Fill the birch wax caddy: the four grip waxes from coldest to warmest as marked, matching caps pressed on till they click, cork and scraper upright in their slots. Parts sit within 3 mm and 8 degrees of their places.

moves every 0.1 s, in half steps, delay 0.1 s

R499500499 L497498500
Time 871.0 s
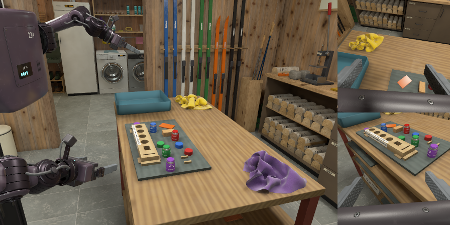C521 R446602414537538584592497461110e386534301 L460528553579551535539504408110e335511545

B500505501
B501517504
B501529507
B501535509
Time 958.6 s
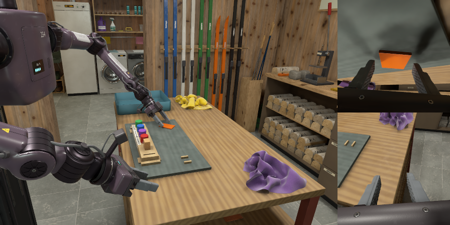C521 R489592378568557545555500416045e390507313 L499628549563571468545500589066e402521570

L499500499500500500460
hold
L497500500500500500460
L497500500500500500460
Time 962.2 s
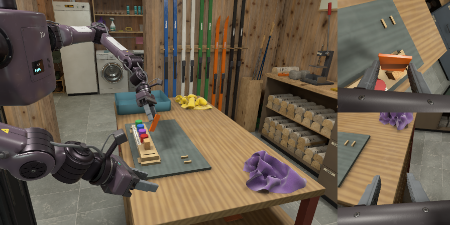C521 R489592378568557545555500416045e390507313 L485596483533577445455462420049e412507567

L487498450518556470500e536494480
L487498450516556470500e536494478
L487500450514554468500e538494473
L488504451513554467500e538492473
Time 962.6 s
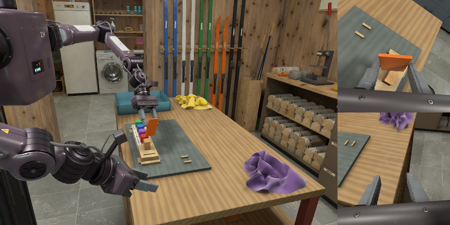C521 R489592378568557545555501416045e390507313 L483596472527577442418487444049e420506562

L487512455513552469500e537504472
L490536466510542475500e532524476
L493560477506528483500e532538476
L495554488503514492500
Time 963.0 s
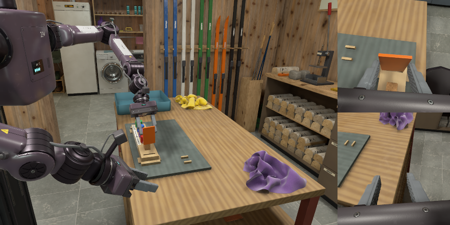C521 R489593377568557545555501416045e390507313 L481604463522577440404507473049e427510557

L496534498500504497500
L497516503
hold
hold
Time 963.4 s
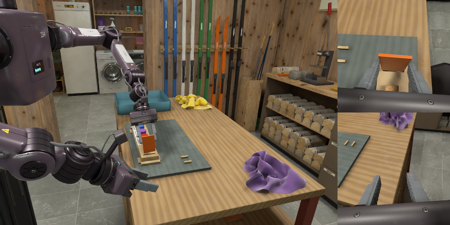C521 R489592378568557545555501416045e390507313 L481609463522576439404508475049e428512555

hold
L499504501499500499500
L500510503496500498500
L497512503
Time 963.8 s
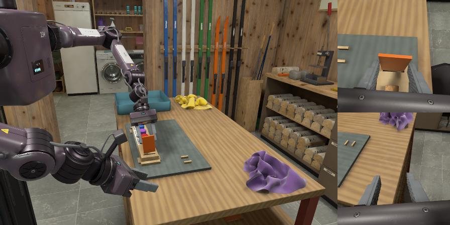C521 R489592378568557545555501416045e390507313 L481611463522575438404508475049e428513555

L496508501
L494504497
L496502496
L496500496499502501500
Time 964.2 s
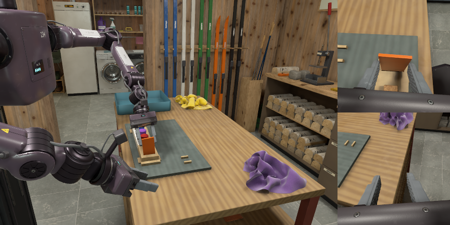C521 R489592378568557545555501416045e390507313 L480612463523575438404508475049e428514555

L497500497496502501500
L499504501490500504500
L500506506487500506500
L498506507487500506500
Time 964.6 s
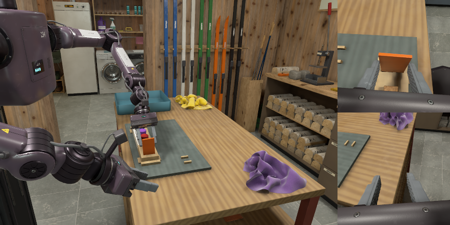C521 R489592378568557545555501416045e390507313 L481613463520573435403505475049e428515555

L497504506490500504500
L498502504494500503500
hold
hold
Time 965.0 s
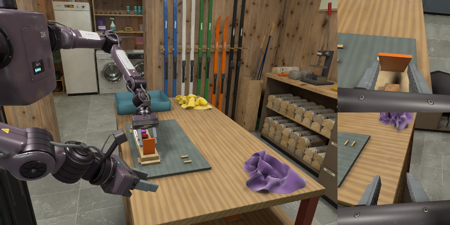C521 R489592378568557545555501416045e390507313 L481614463518569430403500475049e427518556

L497506503
L497514503
L497518503
L499516501500500500514
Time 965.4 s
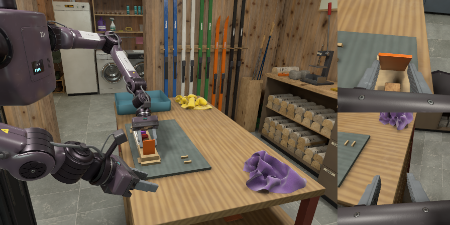C521 R489592378568557545555501416045e390507313 L481616463518569430403500475049e427519555

L499510501501500501510
hold
hold
L499496501
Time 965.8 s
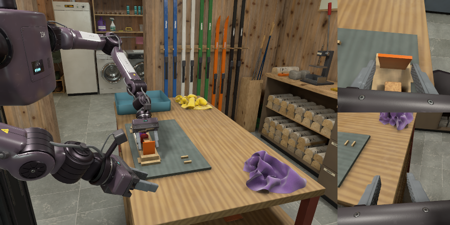C521 R489592378568557545555501416045e390507313 L481618463518570431403500475058e428520555

L497488506
L495476510499500499504
L488458516
L476440522500500500510
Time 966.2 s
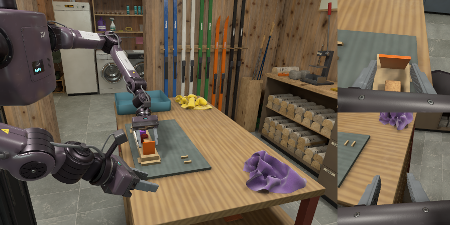C521 R489592378568557545555501416045e390507313 L481614465518569430403500475059e427518556

L458434522e451474539
L437438520500500500520e437484544
L424442518e430484542
L420448513500500500508
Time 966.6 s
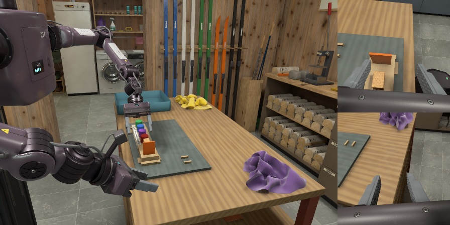C521 R489593378568557545555501416045e390507313 L470600469519570431403500474079e415513565

L426456511
L436464510
L456474505
L473484503
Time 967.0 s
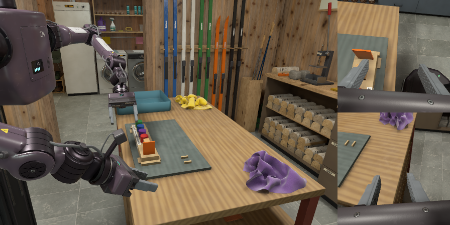C521 R489592378568557545555500416045e390507313 L455591472519570431403501474087e399510572

L489492502
L496498501500502500505
hold
hold
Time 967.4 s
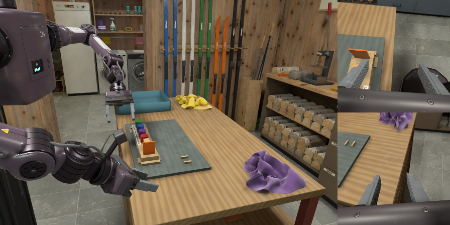C521 R489592378568557545555501416045e390508313 L453590472518570431403500475087e395510573

hold
L499498501500500500505
L499498501500500500497
hold
hold
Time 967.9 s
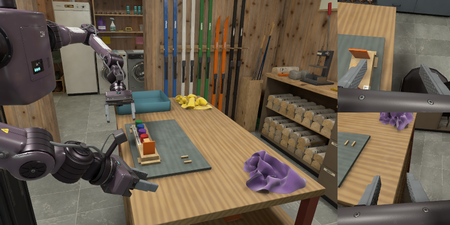C521 R489592378568557545555501416045e390507313 L453590472518570431403500475092e395510573

L497500500500500500507
hold
hold
hold
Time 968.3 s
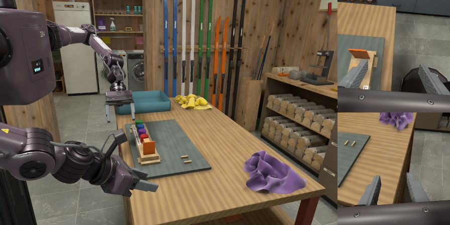C521 R489592378568557545555501416045e390508313 L453590472518570431403500475089e395510573

hold
hold
hold
hold
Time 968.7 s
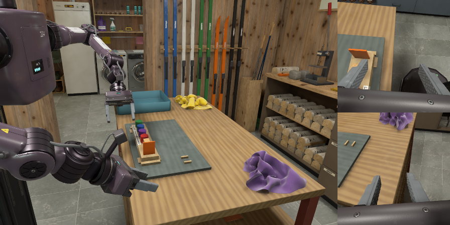C521 R489592378568557545555501416045e390508313 L453590472518570431403500475089e395510573

hold
hold
hold
hold
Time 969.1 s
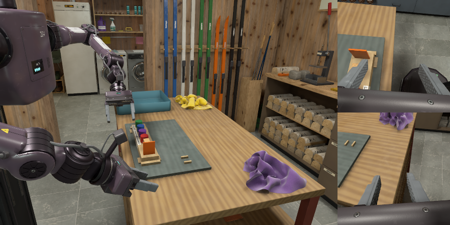C521 R489592378568557545555501416045e390508313 L453590472518570431403500475089e395510573

done
